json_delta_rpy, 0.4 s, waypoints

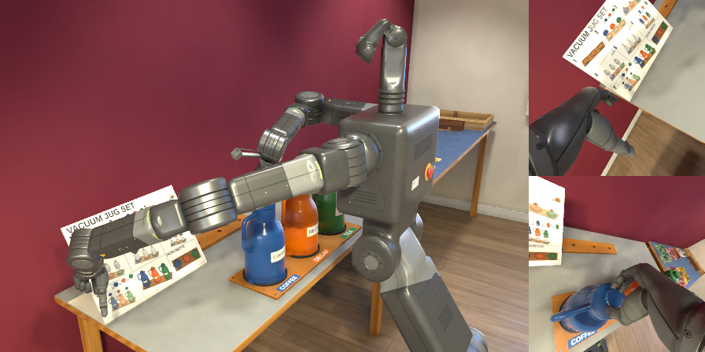R 367 48 289, 0 0 -100, 71 -70 0, 31, tips 15 22 124, 24 68 126, 5 69 125, -10 43 56, -22 42 51. L 486 572 164, 0 0 -100, -86 51 0, 92, tips 15 6 125, 23 -101 125, 6 -100 125, -10 -41 66, -21 -39 59. Base. Camera -410 1107 811, 56 -76 -33, -81 -58 -2

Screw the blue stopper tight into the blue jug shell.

{"right": {"position": {"x": -0.4, "y": -0.1, "z": -0.1}, "rotation": {"roll": -0.1, "pitch": 0.2, "yaw": 21.1}, "grip": 0.44, "thumb": {"thumb_x": -0.5, "thumb_y": -7.1, "thumb_z": 0.1}, "index": {"index_x": -0.3, "index_y": 7.5, "index_z": 0.1}, "middle": {"middle_x": -0.5, "middle_y": 7.8, "middle_z": 0.1}, "ring": {"ring_x": 0.0, "ring_y": -2.0, "ring_z": 2.0}, "little": {"little_x": 0.0, "little_y": -1.0, "little_z": 2.0}}, "left": {"position": {"x": -0.1, "y": -0.3, "z": 0.2}, "rotation": {"roll": 0.1, "pitch": 0.0, "yaw": 0.0}, "thumb": {"thumb_x": -0.1, "thumb_y": 0.1, "thumb_z": 0.0}, "index": {"index_x": 0.1, "index_y": 0.7, "index_z": 0.6}, "middle": {"middle_x": -0.1, "middle_y": -0.5, "middle_z": -0.1}, "ring": {"ring_x": 0.0, "ring_y": -0.1, "ring_z": -0.7}, "little": {"little_x": 0.0, "little_y": -0.2, "little_z": 0.1}}, "base": {"forward": 0.0, "left": -0.1, "turn_left": 0.0}}
